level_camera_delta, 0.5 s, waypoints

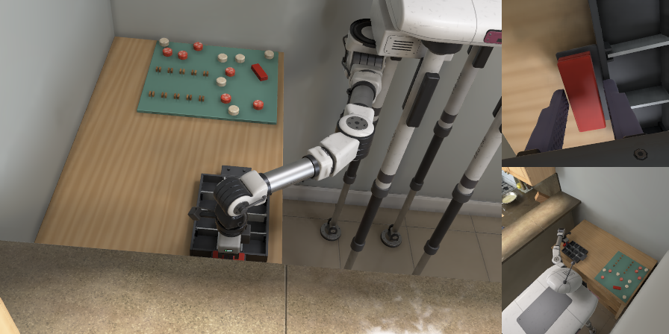R 32 1088 704, 1 100 -1, 5 1 100, 36. Base. Camera 1140, 6 74 68, 100 -8 0

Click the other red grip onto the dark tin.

R503472528500504500500 B500500500
